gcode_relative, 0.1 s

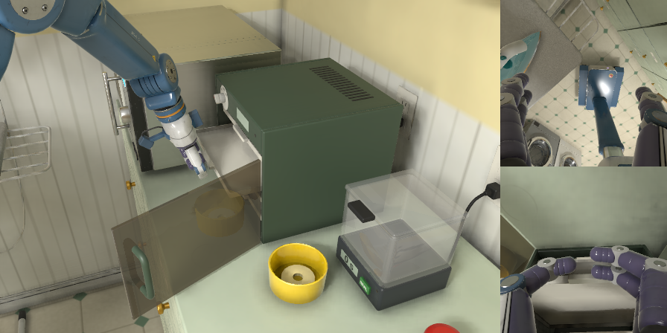R 616 -340 128, 22 -21 -95, 70 71 0, 15, tips 0 -17 130, 12 15 131, -12 16 131. L 546 225 326, 0 0 -100, 0 -100 0, 126, tips 0 75 145, 12 -74 147, -12 -74 147. Camera -63 -770 657, 76 35 -55, 41 -91 -1

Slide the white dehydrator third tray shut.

T1 G91 G1 X10.1 Y-10.0 Z0.0 A-0.3 B-0.4 C-0.2 S14.9
